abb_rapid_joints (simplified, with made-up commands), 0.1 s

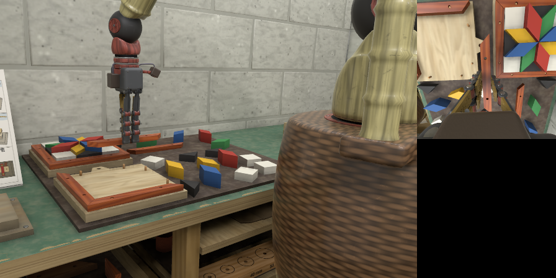R joints -13 26 33 84 -1 37 -65, 638 130 967, 0 -1 -100, 98 -19 0, 21. Torso joints 343. Base. Camera -138 673 1186, 65 -73 -23, -74 -67 5
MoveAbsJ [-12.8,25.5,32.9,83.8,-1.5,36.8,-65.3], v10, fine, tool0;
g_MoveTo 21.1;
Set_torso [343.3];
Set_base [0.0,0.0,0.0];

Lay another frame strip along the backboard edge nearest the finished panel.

MoveAbsJ [-18.0,25.5,33.0,83.8,-0.8,36.8,-60.6], v400, fine, tool0;
g_MoveTo 12.3;
Set_base [0.1,0.1,0.0];
